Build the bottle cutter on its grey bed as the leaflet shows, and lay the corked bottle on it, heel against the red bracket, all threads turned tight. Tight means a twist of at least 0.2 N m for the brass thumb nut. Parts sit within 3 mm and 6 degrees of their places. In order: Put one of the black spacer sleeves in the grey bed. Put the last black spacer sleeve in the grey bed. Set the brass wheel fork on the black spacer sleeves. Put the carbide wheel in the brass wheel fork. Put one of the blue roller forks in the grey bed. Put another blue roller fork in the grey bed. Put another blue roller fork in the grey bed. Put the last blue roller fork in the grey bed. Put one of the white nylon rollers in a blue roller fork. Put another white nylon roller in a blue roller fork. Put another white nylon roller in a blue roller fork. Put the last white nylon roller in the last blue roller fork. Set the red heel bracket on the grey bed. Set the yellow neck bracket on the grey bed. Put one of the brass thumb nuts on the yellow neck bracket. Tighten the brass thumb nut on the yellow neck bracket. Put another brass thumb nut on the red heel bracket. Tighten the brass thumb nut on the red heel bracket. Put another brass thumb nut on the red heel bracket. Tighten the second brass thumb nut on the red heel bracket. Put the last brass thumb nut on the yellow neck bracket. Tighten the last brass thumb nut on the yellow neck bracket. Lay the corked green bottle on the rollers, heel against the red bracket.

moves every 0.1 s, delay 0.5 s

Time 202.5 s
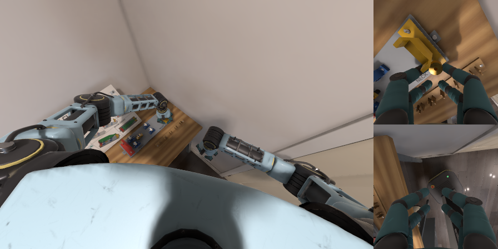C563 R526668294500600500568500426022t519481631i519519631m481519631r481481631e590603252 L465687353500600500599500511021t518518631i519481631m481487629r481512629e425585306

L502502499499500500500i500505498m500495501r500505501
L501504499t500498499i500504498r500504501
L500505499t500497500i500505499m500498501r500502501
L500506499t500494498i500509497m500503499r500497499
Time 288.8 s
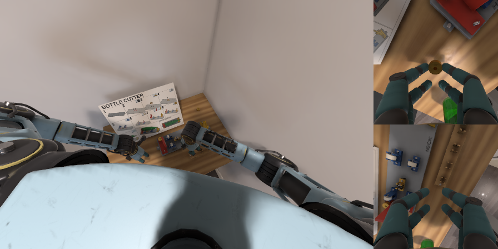C563 R505668300500600500568500426022t519481631i519519631m481519631r481481631e571605262 L438682292500600499584500446022t519518631i519480631m481485630r481513630e389568288

L510509502m500499500
L504506500500501500500r500501500
hold
hold
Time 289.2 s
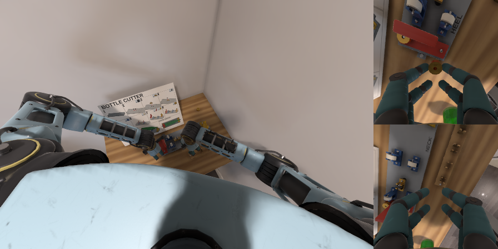C563 R505668300500600500568500426022t519481631i519519631m481519631r481481631e571605262 L457683297500600499567499426022t519518631i519480631m481486629r481513630e402575299

Lr500499500
Li500509498m500501500
hold
hold
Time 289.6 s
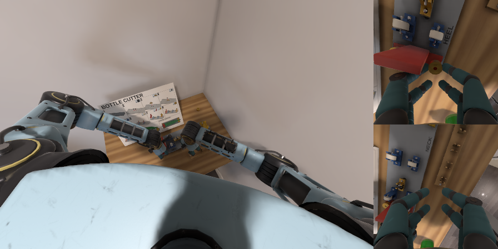C563 R505668300500600500568500427022t519481631i519519631m481519631r481481631e571605262 L462686299500600500562499422022t519518631i519480631m481485630r481514630e407578301

L499500498500500501500i500507498
Lm500499500r500501500
L499502497t500497499i500506498m500498500r500502500
L500504498500500501500i500505498
L500506498
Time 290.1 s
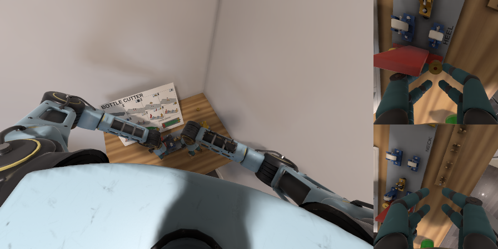C563 R505668300500600500568500427022t519481631i519519631m481519631r481481631e571605262 L462686299500600499562499422022t519518631i519481632m481486629r481513630e407579301

L500506499t500495499i500508498m500501500r500499500
L501507499t500493498i500510497m500504499r500496499
L501507499i500512496m500505499r500495498
L501506499i500511496
L500505499t499495499i500509497m500501500r500499500
